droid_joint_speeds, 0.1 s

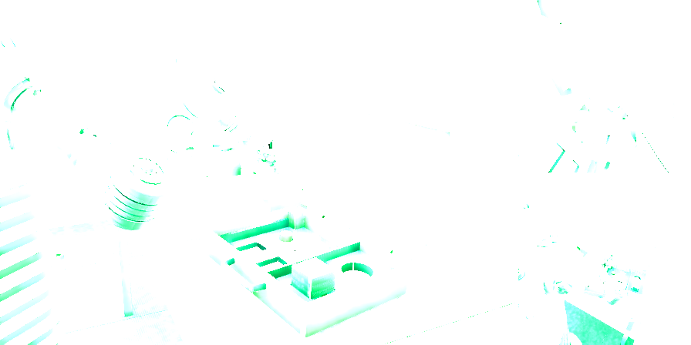R joints 0 56 120 16 -92 30, 402 -509 160, -16 -42 -89, 94 -35 0, 44, tips 15 6 124, 15 85 126, 6 45 62, -10 42 56, -22 42 51. Torso joints 376. Base. Camera -489 -951 495, 85 44 -31, 46 -89 2

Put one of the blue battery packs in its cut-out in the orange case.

[-0.05, 0.08, -0.06, 0.07, 0.10, 0.05, 0.70, 0.000, 0.000, 0.000, 0.000, 0.000, 0.000, 0.000, 0.000, 0.000, 0.000, 0.000, 0.000, 0.000, 0.000, 0.000, 0.000, -0.025, 0.144, -0.39]
